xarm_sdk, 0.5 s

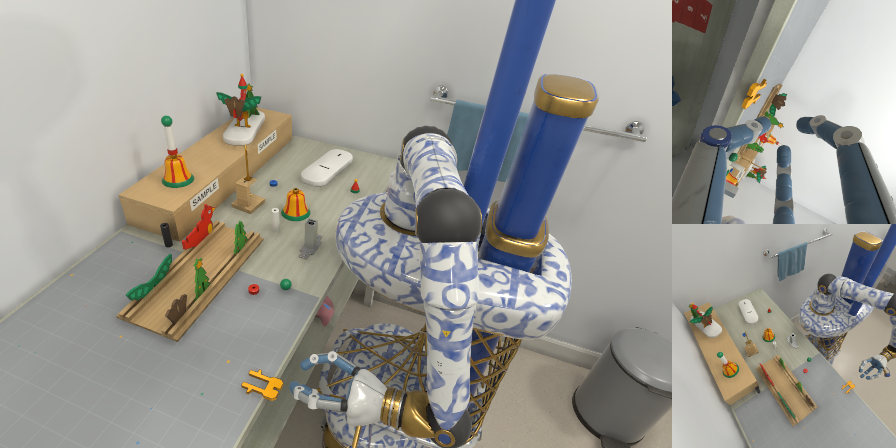R 140 452 72, 99 1 -13, 13 1 99, 35, tips 0 -26 147, 22 12 147, -22 12 147. Base. Camera -36 857 766, 25 -75 -61, -93 -36 6
arm.set_servo_cartesian([140.3, 452.0, 72.4, 97.8, 0.2, 90.6])
arm.set_gripper_position(208)
arm.move_thumb(0.0, -26.0, 147.1)
arm.move_index(21.8, 12.5, 146.8)
arm.move_middle(-21.8, 12.5, 146.6)
base.move(0.0, 0.0, 0.0)

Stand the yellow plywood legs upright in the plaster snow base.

arm.set_servo_cartesian([135.1, 451.9, 55.6, 95.0, 0.3, 90.6])
arm.set_gripper_position(214)
arm.move_index(22.1, 12.6, 146.9)
arm.move_middle(-22.0, 12.4, 146.8)
base.move(0.0, 0.1, 0.0)
